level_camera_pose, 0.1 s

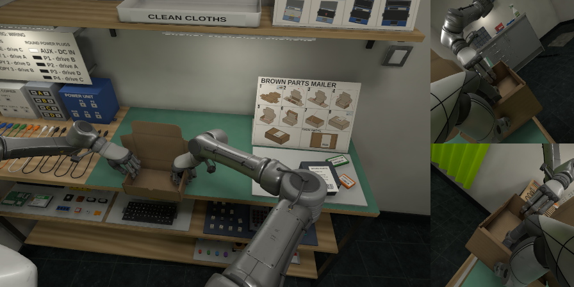R -117 787 597, -2 100 0, -100 -2 2, 4, tips 18 44 131, 25 65 135, 6 64 134, -11 61 131. L -333 783 630, 25 97 -6, -94 26 23, 2, tips 18 -46 130, 26 -65 135, 7 -65 134, -11 -65 131. Base. Camera 1661, 0 70 72, 100 0 0
R471697399498600500400498502004t500500500i500500500m500500500r500500500 L417696407525597494406526523002t500500500i500500500m500500500r500500500 B500500500

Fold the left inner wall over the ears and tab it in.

R470697399498600500400498502000t501523488i498486495m500496498r500497499 L418696407509600498403509523000t506468480i496523490m499509496r500504499
